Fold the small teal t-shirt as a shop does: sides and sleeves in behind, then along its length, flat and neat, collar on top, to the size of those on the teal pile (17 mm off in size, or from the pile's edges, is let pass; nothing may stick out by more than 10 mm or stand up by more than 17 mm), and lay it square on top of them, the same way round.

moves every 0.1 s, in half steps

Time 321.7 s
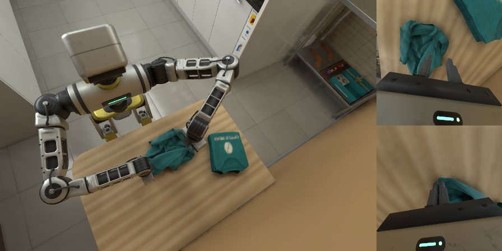C564 R483736287500600499449501586003e415676263 L534700316500600500564500423035e564636380

R498486502
R498478496500498500500
R496472490500496500500
R491474480502496500500
R489478470502496500500
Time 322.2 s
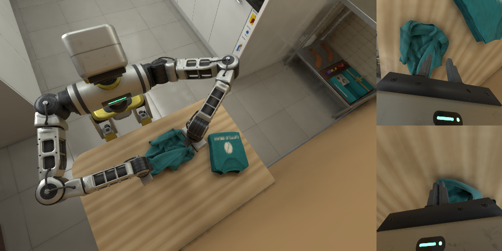C564 R482731285500600500447500585003e414673262 L534700316500600500564500423035e564636380

R487482460500496500500
R487484454500494500500
R485486450500494500500
R482488446500494500500
R480490443500494500500
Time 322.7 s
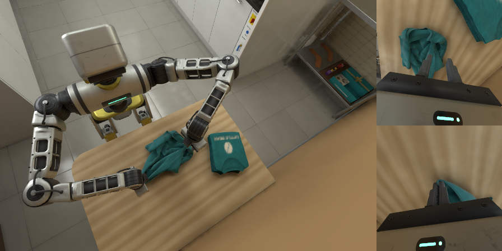C564 R478726272500600500443500582003e406670260 L534700316500600500564500423035e564636380

R480490443500494500500
R480492445498496500500
R482494444498496502500
R483496448500494502500
R485498452500494500500
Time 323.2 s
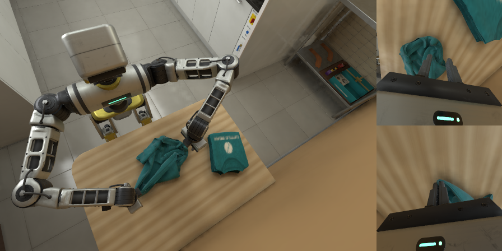C564 R473724257500600500439500579003e401668259 L534700316500600500564500423035e564636380

R487502458500494500500
R489504466500496500500
R491506478500496500500
R494506486498496500500
R498504492
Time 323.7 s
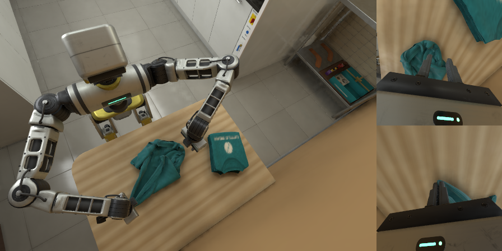C564 R470725248500600500435500576003e399668259 L534700316500600500564500423035e564636380

R500502498
hold
hold
hold
hold
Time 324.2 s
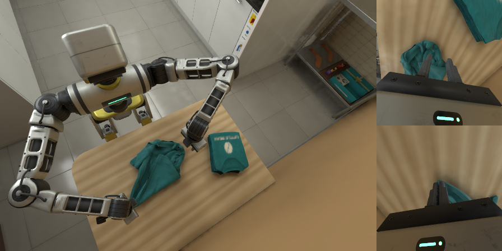C564 R470726248500600500435500576003e399668259 L534700316500600500564500423035e564636380

hold
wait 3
R500500500502500500500
hold
hold
L492506498500502500500
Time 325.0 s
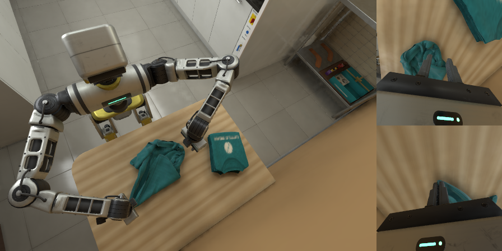C564 R470726248500600501435499576003e399668259 L534700316500600500564500423035e564636380

L484512496500504500500
L472516495500506500500
L460518493500506500500
L448520491500508500500
L440522490500508500503
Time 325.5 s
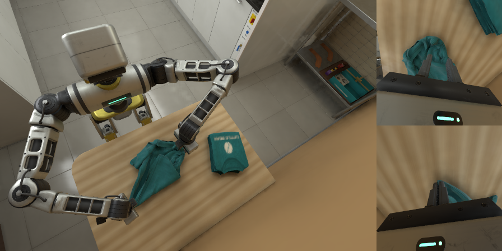C564 R470726248500600501435499576003e399668259 L524704314500600500559500419035e563636373

L436522488500508500500
L434524488500510500500
L434524488498510502500
L438524488498510502500e462472445
L444524490500510500500e444442448
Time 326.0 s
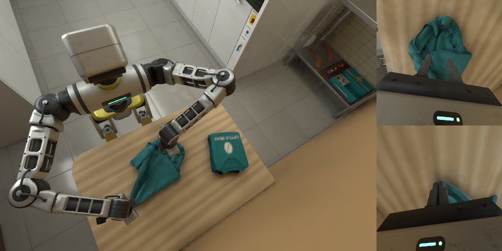C564 R470725248500600501435499576003e399668259 L506711311500600500552500414038e556632358

L450524491500508500500e441442454
L462522493500508500500e455466463
L476522497500508500500e471486473
L488520498498508502500e488498484
L496518498498508502503
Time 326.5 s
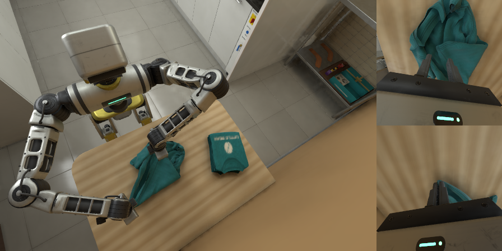C564 R470725248500600501435499576003e399668259 L497717310500600500545500411038e545624348

L498516500500506500500
L500514500500504500500
hold
L502502500500502500500
L500500500
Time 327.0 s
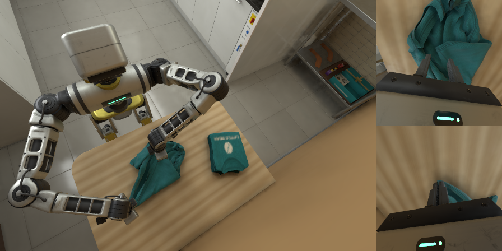C564 R470726248500600501435499576003e399668259 L497720310500600500541500409041e545626347

hold
hold
hold
L500508502
L502516502
L502520502
